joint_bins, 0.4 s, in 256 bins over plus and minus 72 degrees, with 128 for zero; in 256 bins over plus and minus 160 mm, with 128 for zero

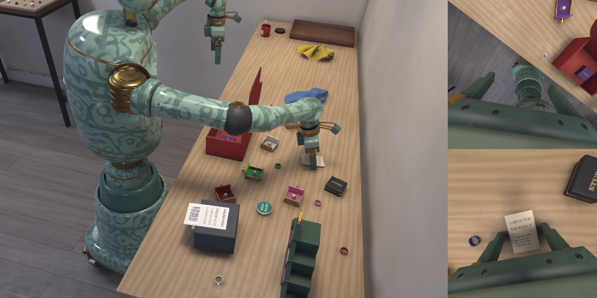R joints 94 27 -100 56 -122 80 -155, 679 -256 15, 25 -7 -97, -24 -97 1, 77. L joints 122 44 -90 123 150 -115 118, 381 158 225, 0 0 -100, 0 -100 0, 110. Torso joints 290. Base. Camera 187 -1160 854, 14 75 -64, 99 -15 4

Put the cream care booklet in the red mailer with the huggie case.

128 129 128 129 127 127 129 112 128 128 128 128 128 128 128 255 128 128 128 128
